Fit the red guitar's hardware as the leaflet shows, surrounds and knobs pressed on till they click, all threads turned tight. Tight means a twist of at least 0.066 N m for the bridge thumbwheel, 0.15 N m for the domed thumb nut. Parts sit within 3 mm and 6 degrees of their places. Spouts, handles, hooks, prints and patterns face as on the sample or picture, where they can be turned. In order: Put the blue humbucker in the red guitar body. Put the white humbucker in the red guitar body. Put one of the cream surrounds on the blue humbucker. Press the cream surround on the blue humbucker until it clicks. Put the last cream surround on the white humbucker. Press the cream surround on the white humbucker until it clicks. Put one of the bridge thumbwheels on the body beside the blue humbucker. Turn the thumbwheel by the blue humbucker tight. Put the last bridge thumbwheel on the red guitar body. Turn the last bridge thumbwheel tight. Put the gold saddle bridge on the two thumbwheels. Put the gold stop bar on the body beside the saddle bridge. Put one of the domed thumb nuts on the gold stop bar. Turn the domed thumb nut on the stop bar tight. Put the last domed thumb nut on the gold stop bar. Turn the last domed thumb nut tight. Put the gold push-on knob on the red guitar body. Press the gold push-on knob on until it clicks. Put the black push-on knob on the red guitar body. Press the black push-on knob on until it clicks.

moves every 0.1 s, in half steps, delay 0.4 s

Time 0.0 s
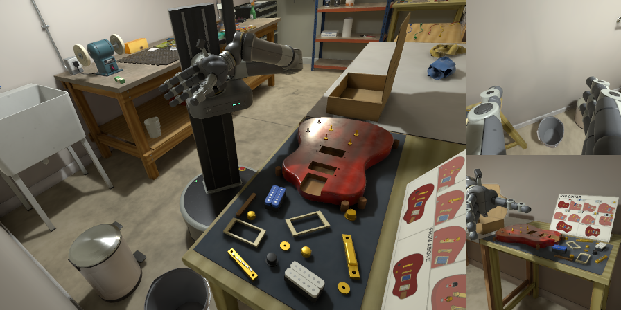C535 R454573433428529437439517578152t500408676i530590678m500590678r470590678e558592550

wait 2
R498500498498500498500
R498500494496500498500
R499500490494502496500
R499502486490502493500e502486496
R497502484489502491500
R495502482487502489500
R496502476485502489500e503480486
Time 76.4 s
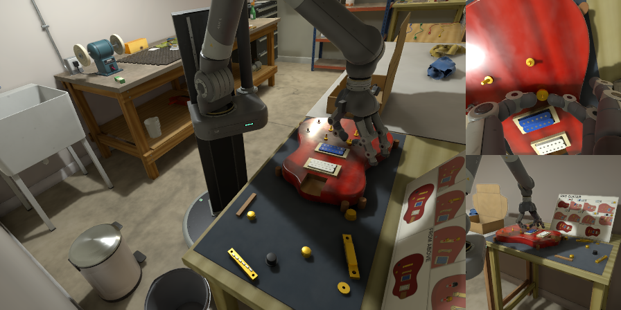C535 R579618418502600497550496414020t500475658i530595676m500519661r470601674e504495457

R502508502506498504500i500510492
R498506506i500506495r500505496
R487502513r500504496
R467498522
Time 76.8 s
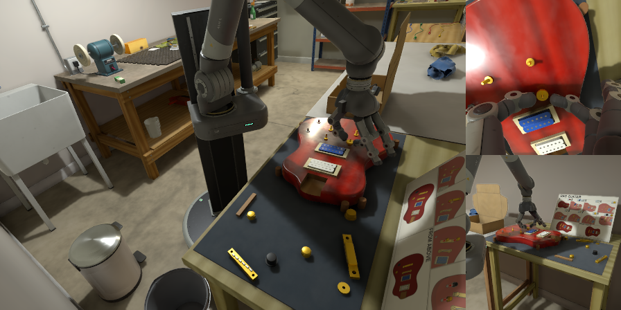C535 R579619418501600497550497414022t500475657i530619662m500522660r470619662e505495457

R453500520r500502498
R476502495
R516502467m500493498
R535504470
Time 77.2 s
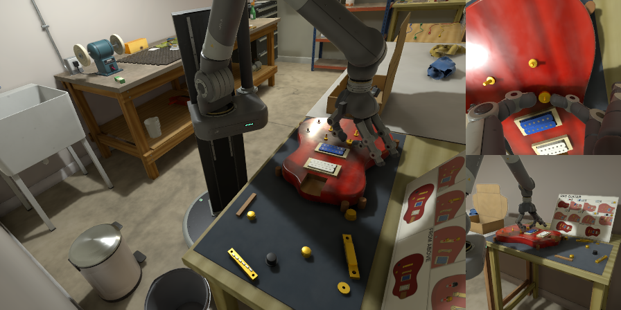C535 R577619420500600499551499414026t500476657i530625657m500526661r470623658e503494458

R540502494m500499500
R550498496500500500500m500501501
R557498485t500501500
R526502501
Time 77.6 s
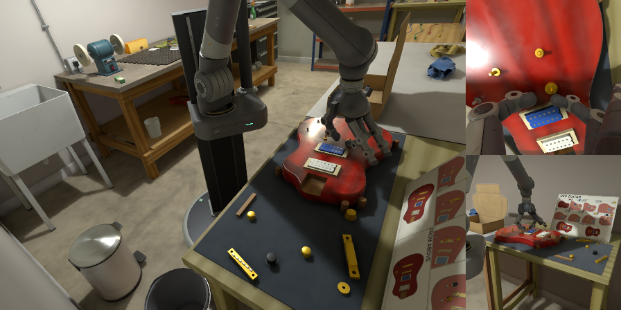C535 R576619417500600500551500414022t500476657i530625657m500521660r470625657e504495456

R479504527t500505499
R455500526t500503500
R458498506t500501500
R454502506
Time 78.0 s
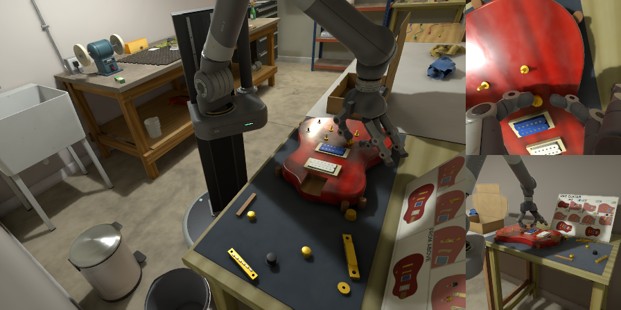C535 R586619416499600500551500414025t500473658i530625657m500522660r470625657e510498453

R447502518m500497499
R474502497m500493498
R516502467t500499500m500493498
R535504470m500496499
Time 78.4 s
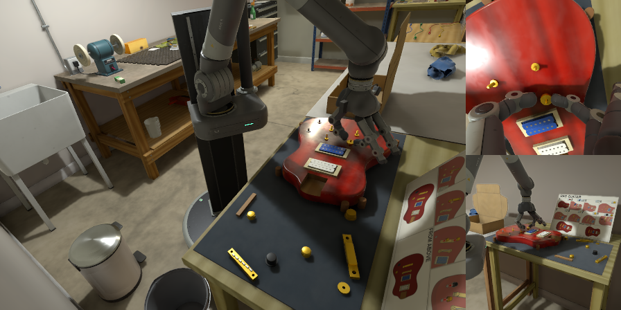C535 R578619419500600499551499414026t500476658i530625657m500526661r470625657e503494458

R540502494m500499500
R552498496m500501500
R557500485
R524502501t500503499
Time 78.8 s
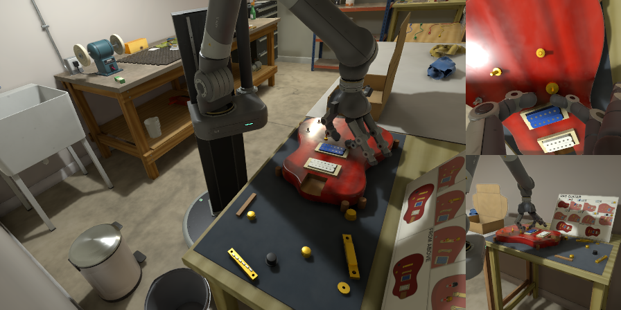C535 R576619417500600500550500414021t500476658i530625657m500521660r470625657e504495456

R479502529t500505499
R457500528t500503500
R458498506t500501500m500501500
R452502506
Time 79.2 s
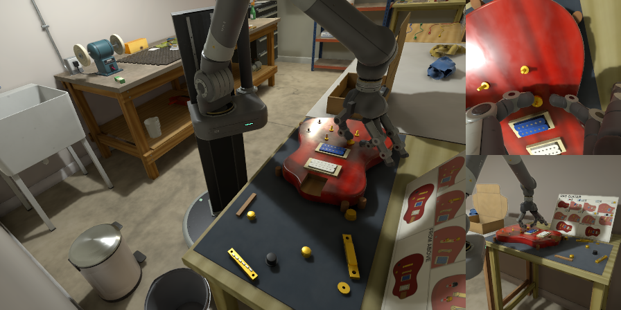C535 R586619416499600500551500414025t500473658i530625657m500521660r470625657e510498453

R445502517
R474502499m500493499
R516502467t500499500m500492499
R535504470m500495499
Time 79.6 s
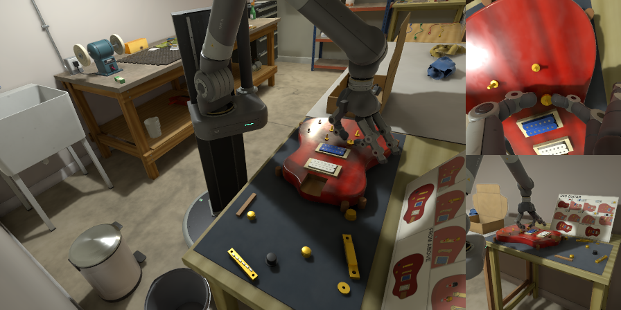C535 R578619419500600499551499414026t500476658i530625657m500526661r470625657e503494458

R540502494m500499500
R552498496m500501500
R557500485
R522502503m500502500
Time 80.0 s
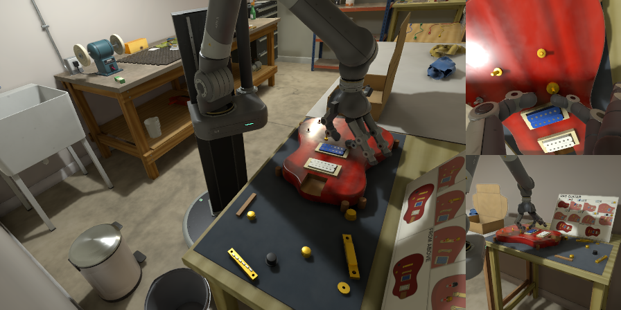C535 R577620416500600500551500414021t500476658i530625657m500520660r470625657e504495456

R479502529t500506498
R457498526
R458498506t500501500
R454502508
